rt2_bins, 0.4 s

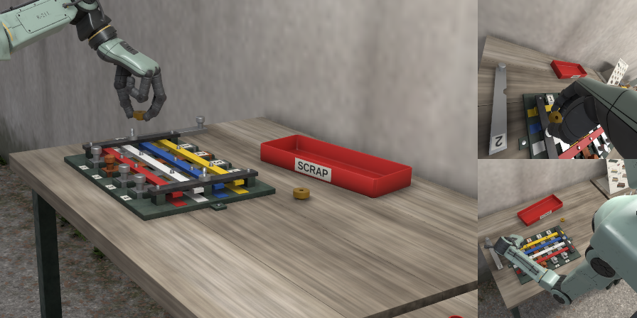R 602 73 89, 0 0 -100, 65 -76 0, 22, tips 20 35 148, 31 77 149, 8 77 150, -13 51 67. Base. Camera -262 -1365 501, 59 75 -30, 78 -62 1

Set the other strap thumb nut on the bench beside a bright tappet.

0 170 129 120 128 128 163 239 128 128 128 128 128 128 128 128 128 128 128 128 128 128 128
